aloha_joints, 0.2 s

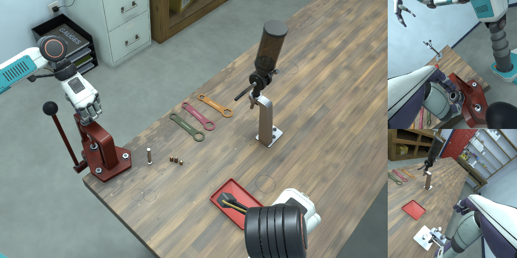R joints 128 49 -78 92 -92 99 -137, 520 -233 437, 0 0 -100, 100 0 0, 93, tips 15 -10 122, 21 103 119, 4 105 123, -13 105 119, -28 101 98. L joints 117 66 -108 71 135 -94 -84, 498 401 202, 0 0 -100, 3 100 0, 32, tips 15 -24 122, 21 -71 123, 4 -71 123, -12 -71 119, -28 -73 108. Torso joints 381. Camera 205 -257 1085, 46 36 -81, 68 -73 6
[2.050, 1.148, -1.884, 1.233, 2.355, -1.632, -1.473, 0.35, 0.015, -0.024, 0.122, 0.021, -0.071, 0.123, 0.004, -0.071, 0.123, -0.012, -0.071, 0.119, -0.028, -0.073, 0.108, 2.228, 0.860, -1.366, 1.608, -1.604, 1.732, -2.399, 1.00, 0.015, -0.010, 0.122, 0.021, 0.103, 0.119, 0.004, 0.105, 0.123, -0.013, 0.105, 0.119, -0.028, 0.101, 0.098, 0.381]

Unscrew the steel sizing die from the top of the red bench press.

[2.052, 1.151, -1.884, 1.237, 2.353, -1.623, -1.457, 0.29, 0.015, -0.027, 0.123, 0.021, -0.067, 0.123, 0.004, -0.067, 0.123, -0.012, -0.068, 0.119, -0.028, -0.072, 0.108, 2.227, 0.860, -1.366, 1.608, -1.604, 1.732, -2.399, 1.00, 0.015, -0.010, 0.122, 0.021, 0.103, 0.119, 0.004, 0.105, 0.123, -0.013, 0.105, 0.119, -0.028, 0.101, 0.098, 0.381]
